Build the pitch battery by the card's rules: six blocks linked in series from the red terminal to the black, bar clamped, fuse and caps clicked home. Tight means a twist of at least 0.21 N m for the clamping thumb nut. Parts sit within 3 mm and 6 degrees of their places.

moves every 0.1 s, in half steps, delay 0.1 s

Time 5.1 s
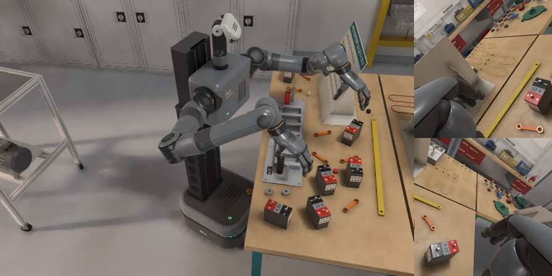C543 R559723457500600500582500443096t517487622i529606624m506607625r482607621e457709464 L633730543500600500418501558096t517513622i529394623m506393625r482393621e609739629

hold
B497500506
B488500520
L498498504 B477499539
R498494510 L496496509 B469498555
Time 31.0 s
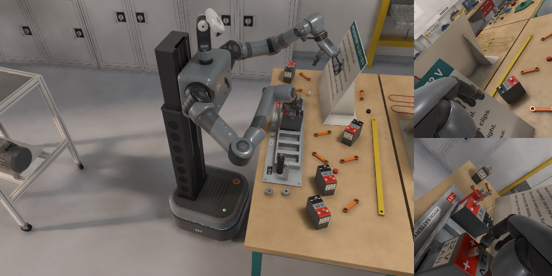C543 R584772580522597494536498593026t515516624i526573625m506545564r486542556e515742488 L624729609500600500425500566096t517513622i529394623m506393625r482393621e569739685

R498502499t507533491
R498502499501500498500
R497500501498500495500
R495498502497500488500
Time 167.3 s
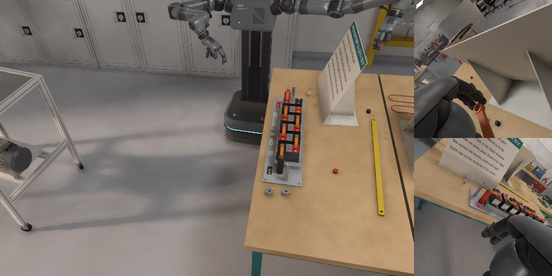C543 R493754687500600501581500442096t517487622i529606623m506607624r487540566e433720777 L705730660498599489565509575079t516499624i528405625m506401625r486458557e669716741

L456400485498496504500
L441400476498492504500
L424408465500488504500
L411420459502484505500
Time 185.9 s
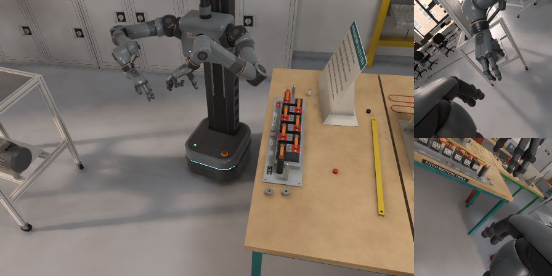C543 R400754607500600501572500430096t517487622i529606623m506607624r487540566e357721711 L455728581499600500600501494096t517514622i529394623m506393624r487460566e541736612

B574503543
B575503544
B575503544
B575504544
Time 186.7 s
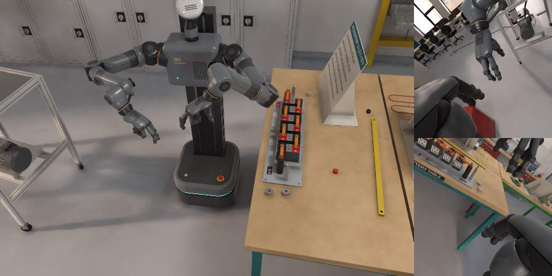C543 R415754527500600501587500451096t517487622i529606623m506607624r487540566e346721617 L474728516499600499598501521096t517514622i529394623m506393624r487460566e549736569

B573504544
B572503542
B570503541
B569503539
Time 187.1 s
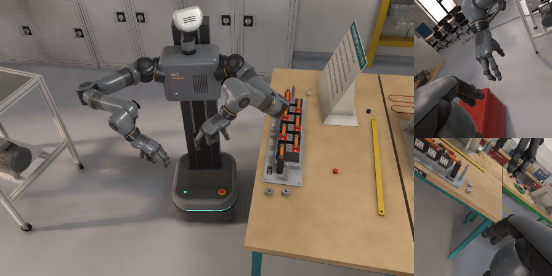C543 R430754490500600501593500463096t517487622i529606623m506607624r487540566e349721570 L490728487499600499594501533096t517514622i529394623m506393624r487460566e558736550

B567503540
B566503538
B564503537
B562503536
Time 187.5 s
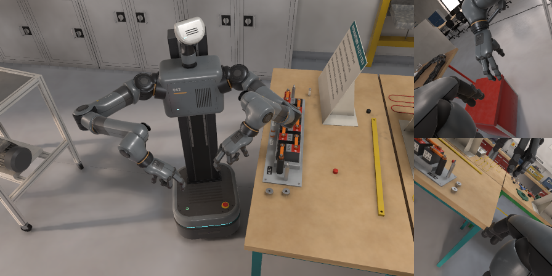C543 R445754462500600501596500473096t517487622i529606623m506607624r487540566e358721527 L505728466499600499590501543096t517514622i529394623m506393624r487460566e567736532

B559503534
B557502531
B554502529
B552502528
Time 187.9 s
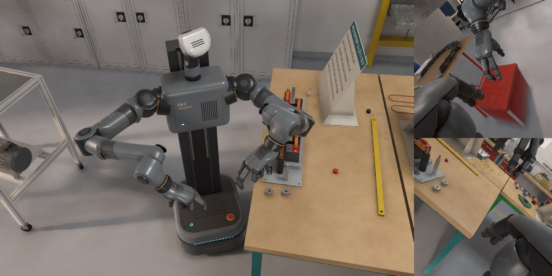C543 R466754432500600501599500485096t517487622i529606623m506607624r487540566e371721490 L526728443499600499584501554096t517514622i529394623m506393624r487460566e578736519

B549502528
B546501524
B542501522
B539501521
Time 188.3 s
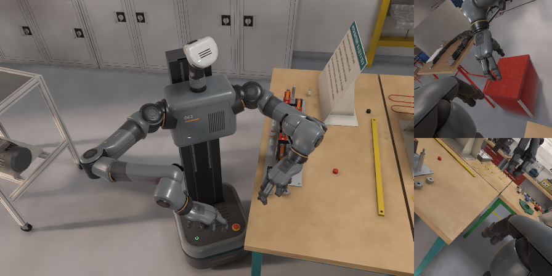C543 R482754415500600501600500493096t517487622i529606623m506607624r487540566e384721461 L541728430499600499580501560096t517514622i529394623m506393624r487460566e588736508

B536501520
R499498502 L499498502 B533501516
R497500501 B529500514
B525500512
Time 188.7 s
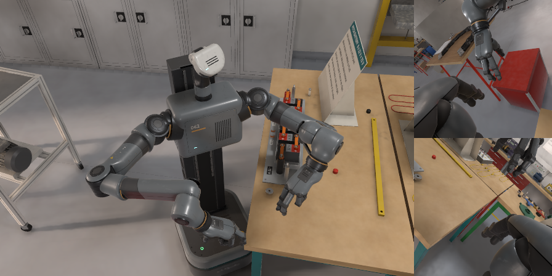C543 R497754399500600501600500500096t517487622i529606623m506607624r487540566e395721440 L555728419499600499575501566096t517514622i529394623m506393624r487460566e595736501

B522500511
B519500510
B515500508
L500500500 B510500507
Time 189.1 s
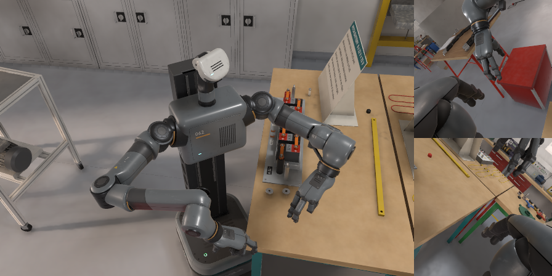C543 R505754391500600501600500503096t517487622i529606623m506607624r487540566e402721429 L562728413500600499573501568096t517514622i529394623m506393624r487460566e600736495

B506500506
hold
B501500506
B500500514
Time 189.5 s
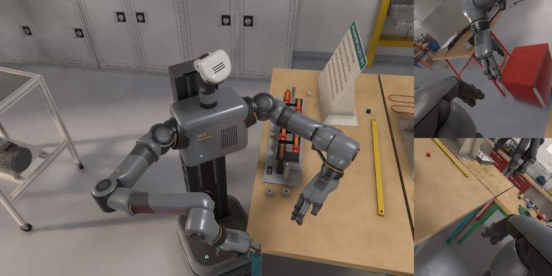C543 R507754389500600501600500504096t517487622i529606623m506607624r487540566e404721425 L564728411500600499572501569096t517514622i529394623m506393624r487460566e602736494

B500500524
R504500502 L504500502 B500500535
B500500544
R504498502 B500500552
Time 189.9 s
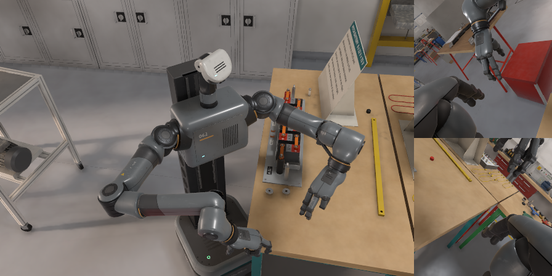C543 R517754392500600501599500512096t517487622i529606623m506607624r487540566e411721420 L572728418500600499567501574096t517514622i529394623m506393624r487460566e604735501

L501500503 B500500558
R502500501 B500500565
B500500571
L501500503 B500500576
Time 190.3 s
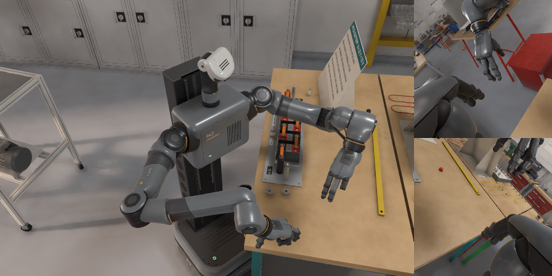C543 R542754400499600501596500529096t517487622i529606623m506607624r487540566e430721410 L591728436500600499553501585096t517514622i529394623m506393624r487460566e607736522

B500500579
B499500582
B499500583
R499498502 L499498502 B500500583
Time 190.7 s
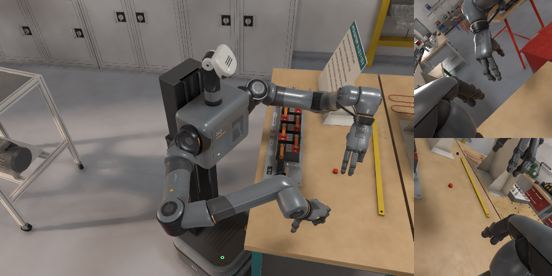C543 R567754415499600501588500548096t517487622i529606623m506607624r487540566e459721401 L608728460500600499534501594096t517514622i529394623m506393624r487460566e605736551

B500500581
B500500578
B499500573
B499500568
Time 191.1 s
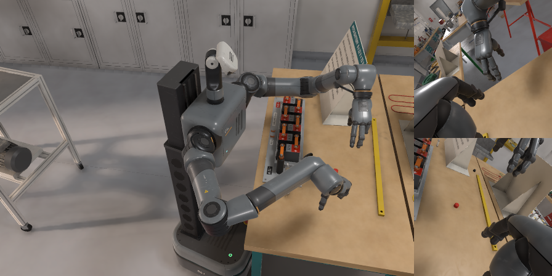C543 R595754442499600500572500570096t517487622i529606623m506607624r487540566e491721400 L622728497500600499508501600096t517514622i529394623m506393624r487460566e597736580

B500500561
R498500499 L499500497 B500500554
B500500545
R499500497 B500500536
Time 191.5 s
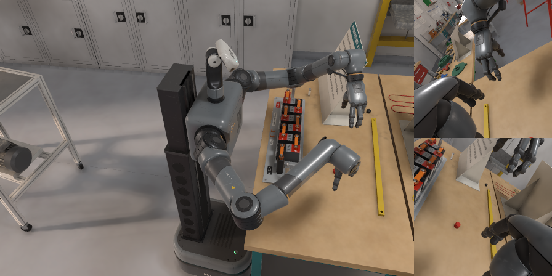C543 R608754464499600500558501581096t517487622i529606623m506607624r487540566e515721404 L626728522500600499490501600096t517514622i529394623m506393624r487460566e585736601

R497500497 B500500526
L497498497 B500500516
R497500497 L498498495
hold
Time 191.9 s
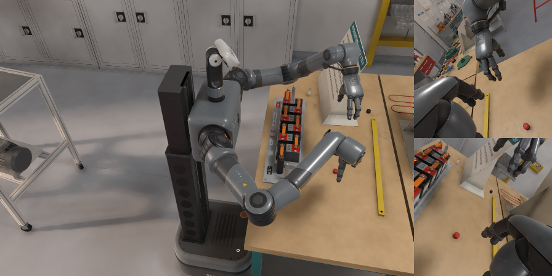C543 R612754473499600500552501585096t517487622i529606623m506607624r487540566e525721407 L626728532501600499483501599096t517514622i529394623m506393624r487460566e579736609

hold
hold
hold
hold
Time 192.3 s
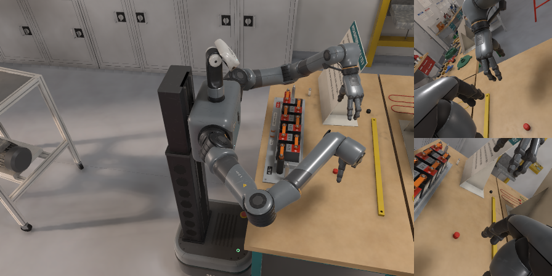C543 R612754472499600500553500585096t517487622i529606623m506607624r487540566e525721407 L626728531501600499484501599096t517514622i529394623m506393624r487460566e579736609

hold
hold
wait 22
R516514494500514500500t500512502i499495501m500494500 L525506509500486500500t500488502i499505501m500506500
R535532485500532500500t500517502i499489501m500488500 L551514518500468500500t500482502i499511501m500512500
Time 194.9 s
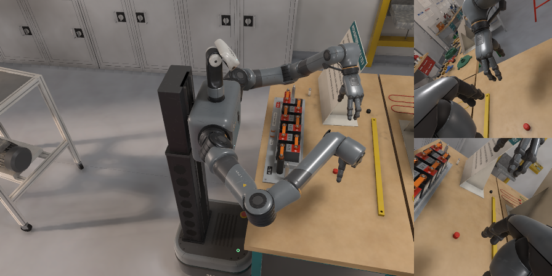C543 R612754472499600500553500585096t517487622i529606623m506607624r487540566e525721407 L626728531501600499484501599096t517514622i529394623m506393624r487460566e579735609

R556552476500548500500t500516501i499488501m500487500 L580526526500452500500t500484501i499512501m500513500
R571566472500560500500t500512500i499488500m500487500 L597538532500442500500t500488500i499512500m500513500
R579574469500568500500t500506500i499488500m500488500 L605550535500438500500i499512500m500512500
R582576468501572498500t500507500i499489500m500489500 L602558536500438500500t500493500i499511500m500511500
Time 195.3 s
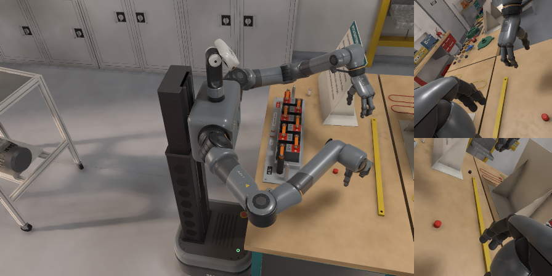C543 R623764467498600500577501564069t517506624i528592625m506592624r487540566e528724408 L641733536500600499453501588070t517495624i528408625m506408624r487460566e579736610

R582576468499572497500t500509500i500501500m500499500 L597568533500442500500t500491500i500500501m500501500
R582574468499570497500t500502500i500499500m500499500 L591576531501444498500t500497500i500501500m500501500
R579572469499570497500t500501500i500498500m500498500 L584588528501450498500i500502500m500501500
R574570471499566497500t500505500i499493500m500494500r500500498 L576596527501454498500t500495500i500506500m500506500r500500499
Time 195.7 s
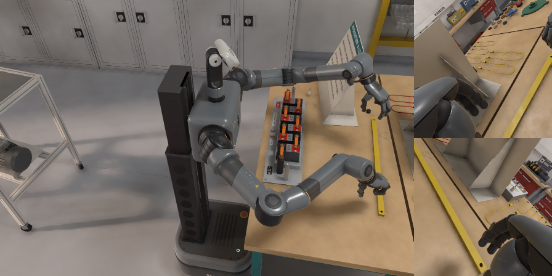C543 R638778461498600501597502523054t517514624i527585625m506584624r487540566e536732415 L660744542499600499424500565055t517486624i527414625m506415624r487460566e579738607

R561556476499554497500t500499500i500497500m500497500r500500501e545528552 L564604524501460498500t500501500i500501500m500503500r500500501
R544540484497538497500t500498500r500500501 L551610518501468498500t500498500i500501500r500500501
R524520491497522497500m500501500 L538616512501476498500t500503500
L526618509501482498500
